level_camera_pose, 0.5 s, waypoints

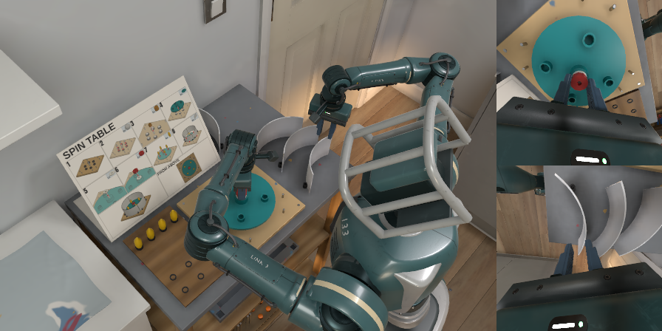R 249 1130 985, 0 100 0, -91 0 42, 24. L 5 1194 819, 0 100 0, 3 0 -100, 29. Base. Camera 1282, 2 80 60, 100 -2 0
R562783496500600500409500542024 L501798455500600500503500400029 B500500500

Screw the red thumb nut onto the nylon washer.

L501799455500600500410500456000
